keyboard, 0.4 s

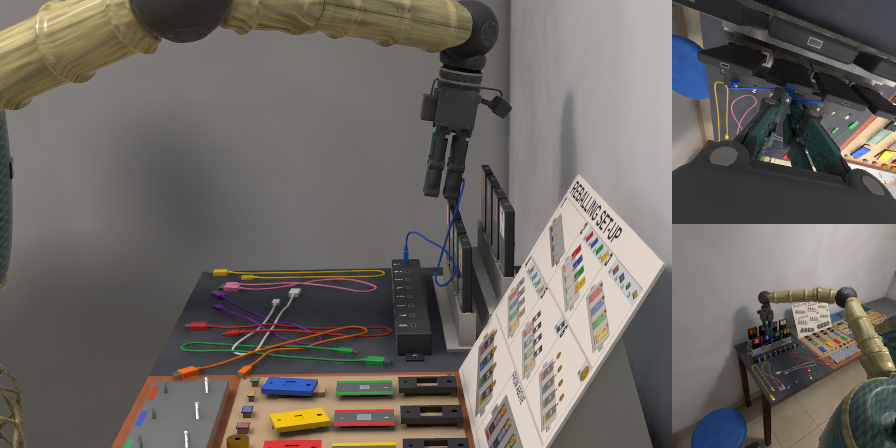R 149 337 1635, -17 99 1, -2 1 -100, 10. Base. Camera 521, -1 23 97, 100 3 0

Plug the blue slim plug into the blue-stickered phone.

> x10
